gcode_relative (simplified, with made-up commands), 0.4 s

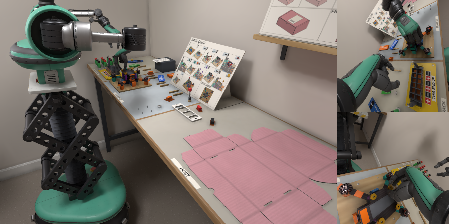R 359 136 95, 1 1 -100, -64 77 0, 18, tips 15 31 125, 23 63 125, 6 63 125, -10 40 66, -21 39 60. L 384 353 185, 0 0 -100, -64 77 0, 21, tips 15 -22 125, 16 -72 125, 6 -44 75, -10 -40 66, -21 -39 60. Base. Camera 2 -1163 494, 40 79 -47, 89 -46 -1

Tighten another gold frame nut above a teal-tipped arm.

T1 G91 G1 X2.0 Y0.2 Z-5.2 A0.0 B0.0 C0.0 S4.9
T1 M100 (thumb) 0.0 5.4 -0.4
T1 M100 (index) 0.1 -7.1 0.5
T1 M100 (middle) 0.0 -7.4 -0.1
T2 G91 G1 X0.0 Y0.0 Z0.0 A0.0 B0.0 C0.0 S20.7
